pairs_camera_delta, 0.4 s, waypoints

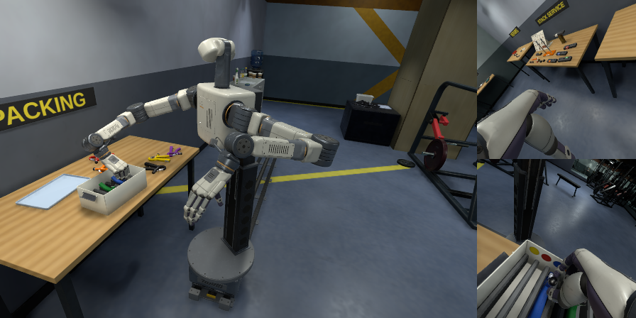R -580 92 1231, -6 78 63, 95 25 -21, 11, tips 15 29 125, 15 65 126, 7 44 69, -10 40 64, -22 40 58. L -101 152 732, -7 90 43, 76 -23 61, 96, tips 15 12 123, 21 -106 124, 4 -106 125, -13 -107 122, -28 -104 102. Base. Camera 767, 7 -90 -44

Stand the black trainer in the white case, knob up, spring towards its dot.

R: position x=+21 y=-69 z=+25 rotation rx=-7.2 ry=-2.6 rz=+0.2 grip=-1 thumb thumb_x=+0 thumb_y=+0 thumb_z=+0 index index_x=+0 index_y=+0 index_z=+0 middle middle_x=-1 middle_y=+0 middle_z=+3 ring ring_x=+0 ring_y=+0 ring_z=+2 little little_x=+1 little_y=-1 little_z=+1 | L: position x=+0 y=+0 z=+1 rotation rx=+0.2 ry=+0.1 rz=+0.1 | base forward=+0 left=+0 turn_left=+0.0
